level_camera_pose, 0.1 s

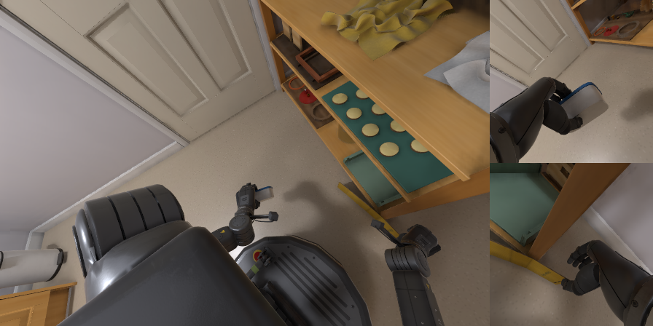R 284 841 4, 0 100 0, 87 0 50, 35, tips 15 22 124, 21 71 126, 4 72 125, -12 72 122, -27 73 109. L -229 700 159, -3 98 19, 15 19 -97, 40, tips 16 -18 124, 20 -73 126, 4 -72 125, -13 -71 122, -27 -70 109. Base. Head 47 45. Camera 992, -34 85 39, 93 37 0
R571710251500600500587500550035t500500500i500500500m500500500r500500500l500500500 L443675290497598519515519403040t500500500i500500500m500500500r500500500l500500500 B500500500 E500500

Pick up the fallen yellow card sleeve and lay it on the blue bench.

R570714253501600500587500550031t500502499i500497499m500498500r500498500l500499500 L443675290497598519515519403025t501465489i500518496m500509498r501504499l501501500 E499500
